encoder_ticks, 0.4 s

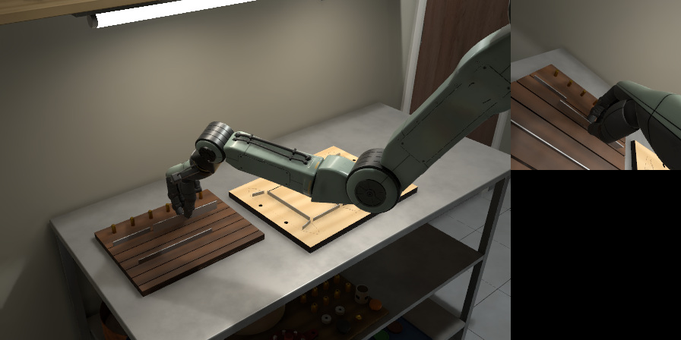R joints -31 26 72 -17 -65 30, 679 310 62, 0 0 -100, 100 6 0, 0, tips 20 47 148, 31 64 150, 8 63 150, -13 49 70. Torso joints 737. Camera -299 771 798, 71 -49 -50, -57 -82 -1
1700,2344,2866,1850,1306,2386,0,20,47,148,31,64,150,8,63,150,-13,49,70,737

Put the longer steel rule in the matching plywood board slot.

1702,2342,2885,1850,1289,2383,0,20,57,145,30,59,148,8,58,148,-13,52,67,737
